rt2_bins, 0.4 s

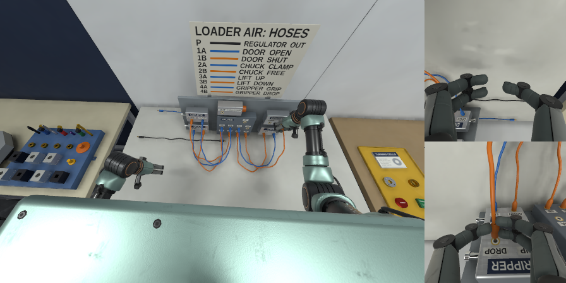R 575 -345 162, 27 1 -96, -3 100 0, 6, tips 0 -13 130, 12 8 131, -12 11 132. L 330 300 127, 26 -2 -97, 5 100 -1, 22, tips 0 20 129, 12 -19 130, -12 -19 130. Base. Camera 119 4 787, 50 3 -86, 6 -100 0

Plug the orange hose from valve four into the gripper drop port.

0 136 128 128 128 128 128 255 128 128 128 128 128 128 128 128 128 128 128 128 128 128 128 210 128 128 128 128 128 128 128 128 128 128 128 128
